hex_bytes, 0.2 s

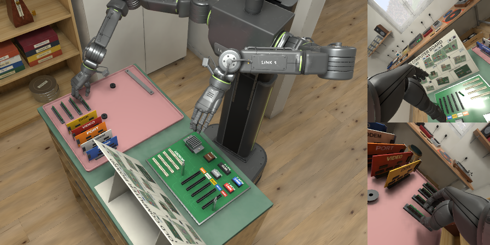R -373 1147 1054, 0 100 0, -78 0 -62, 17, tips 12 24 104, 20 54 105, 5 54 105, -8 34 56, -17 33 50. L 97 871 725, 0 100 0, 61 0 80, 81, tips 13 10 103, 18 -89 104, 3 -90 105, -11 -90 102, -24 -88 86. Base. Camera 1202, 3 78 63, 100 -4 0

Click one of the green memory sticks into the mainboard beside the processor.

800800800800800800C84800800800800800800800800800800800800800800800800800800800800800000800800800800800800800800800800800800800800800800800800
